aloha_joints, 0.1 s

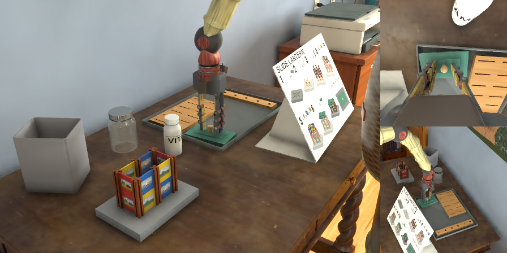R joints 7 47 37 71 1 26 -82, 634 -76 46, -1 0 -100, 96 -28 -1, 42. Torso joints 399. Base. Camera 350 1041 629, 27 -85 -45, -96 -28 -3
[0.129, 0.827, 0.639, 1.236, 0.010, 0.445, -1.428, 0.32, 0.399, 0.000, 0.000, 0.000]

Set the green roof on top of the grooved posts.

[0.131, 0.830, 0.640, 1.233, 0.010, 0.440, -1.430, 0.32, 0.399, 0.000, 0.000, 0.000]
